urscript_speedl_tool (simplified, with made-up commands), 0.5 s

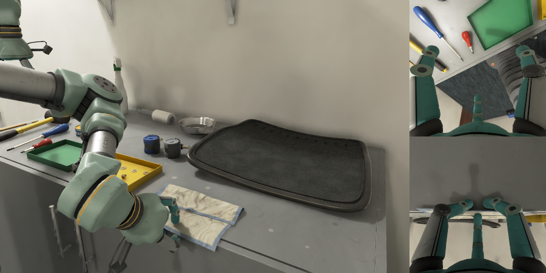R -72 386 504, 35 71 61, -58 -35 74, 25, tips 0 -19 147, 18 10 147, -19 11 147. L -561 167 894, 0 100 0, 87 0 -50, 142, tips 0 82 147, 71 -41 147, -71 -41 147. Camera 383, 0 34 94, 100 0 0

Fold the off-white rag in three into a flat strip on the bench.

right: speedl(in_tool([-0.004, 0.002, -0.012, 0.00, 0.00, 0.00]), a=5)
right: rq_move(244)
right: set_thumb([0.000, 0.013, 0.001])
right: set_index([-0.012, -0.006, -0.001])
right: set_middle([0.013, -0.008, 0.000])
left: speedl(in_tool([0.000, 0.000, 0.000, 0.00, 0.00, 0.00]), a=5)
left: rq_move(0)
left: set_thumb([0.000, 0.000, 0.000])
left: set_index([0.000, 0.000, 0.000])
left: set_middle([0.000, 0.000, 0.000])
